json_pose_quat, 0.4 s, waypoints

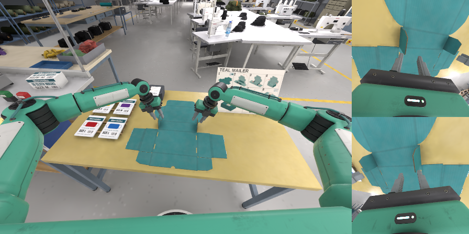R 619 -148 111, 5 32 -95, -13 -94 -33, 38. L 650 76 112, -4 -32 -95, -14 -94 33, 39. Base. Camera 137 -4 646, 69 -3 -73, -4 -100 0
{"right": {"position": [0.619, -0.148, 0.111], "rotation": [0.164, -0.984, 0.068, -0.016], "gripper": 0.038}, "left": {"position": [0.650, 0.076, 0.112], "rotation": [0.165, 0.984, -0.071, -0.011], "gripper": 0.039}, "base": [0.000, 0.000, 0.000]}

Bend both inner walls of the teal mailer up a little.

{"right": {"position": [0.559, -0.228, 0.103], "rotation": [0.095, -0.993, 0.069, -0.009]}, "left": {"position": [0.615, 0.170, 0.103], "rotation": [0.095, 0.993, -0.074, -0.009]}}
